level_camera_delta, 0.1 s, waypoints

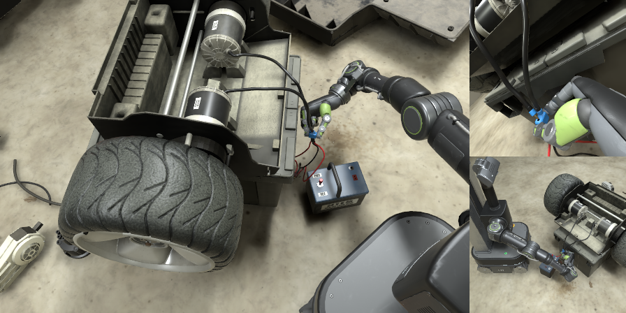R 122 874 531, -18 22 -96, -97 13 21, 10, tips 17 30 113, 20 61 112, 7 50 62, -13 48 55, -26 46 51. Camera 1119, -9 88 47, 99 10 0

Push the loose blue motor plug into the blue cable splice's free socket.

R500503504500502500490t503520493i503483494m500500500r501500501l501499500
